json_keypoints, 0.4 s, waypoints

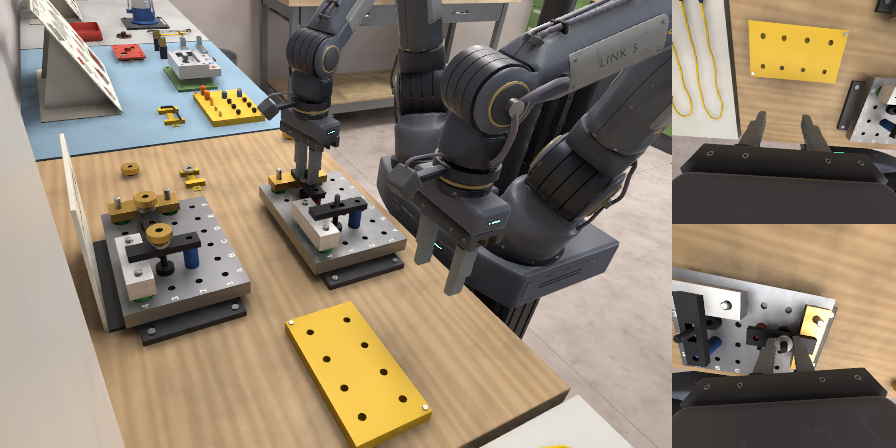R 380 -110 95, 0 0 -100, 27 -96 0, 24. L 389 280 172, 0 0 -100, 0 -100 0, 50. Base. Camera 733 600 540, -42 -70 -57, -88 46 8
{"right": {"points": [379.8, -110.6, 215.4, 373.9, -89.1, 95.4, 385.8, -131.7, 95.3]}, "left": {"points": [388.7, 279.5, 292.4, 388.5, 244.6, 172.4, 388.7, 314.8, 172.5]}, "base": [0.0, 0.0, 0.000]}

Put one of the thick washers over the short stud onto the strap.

{"right": {"points": [380.4, -110.7, 215.2, 372.5, -81.9, 95.2, 388.4, -139.0, 95.1]}, "left": {"points": [388.7, 279.5, 292.2, 388.5, 244.7, 172.1, 388.7, 315.0, 172.3]}, "base": [0.2, -0.1, 0.000]}
